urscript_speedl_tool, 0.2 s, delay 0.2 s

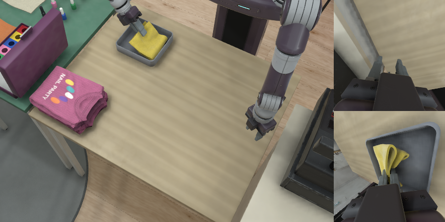R -111 1227 1061, 53 79 -31, -69 61 40, 10. L 307 1154 548, 0 100 0, -51 0 86, 41. Base. Camera 1300, 0 88 48, 100 0 0

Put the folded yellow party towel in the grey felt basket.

speedl(in_tool([-0.003, 0.049, 0.026, -0.09, 0.02, 0.02]), a=5) # right
rq_move(240) # right
speedl(in_tool([0.000, 0.000, 0.000, 0.00, 0.00, 0.00]), a=5) # left
rq_move(145) # left
set_base([0.000, 0.000, 0.00])
